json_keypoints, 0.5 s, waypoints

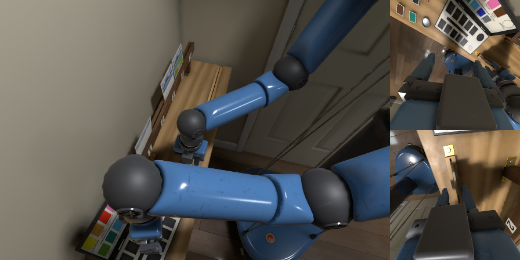R 512 -38 70, 0 0 -100, 94 -34 0, 34. L 611 188 252, 0 0 -100, 0 -100 0, 94. Base. Camera 547 301 758, -8 -56 -82, -99 10 3
{"right": {"points": [512.1, -37.3, 189.8, 486.8, -28.7, 69.8, 537.2, -46.9, 69.8]}, "left": {"points": [610.6, 187.7, 371.5, 610.5, 130.8, 251.5, 610.5, 244.8, 251.5]}, "base": [0.0, 0.0, 0.000]}

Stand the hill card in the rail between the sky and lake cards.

{"right": {"points": [511.8, -37.5, 188.7, 502.5, -34.6, 68.7, 521.3, -41.4, 68.7]}, "left": {"points": [610.2, 187.9, 371.8, 610.1, 130.9, 251.8, 610.1, 244.9, 251.8]}, "base": [0.0, -0.1, 0.000]}
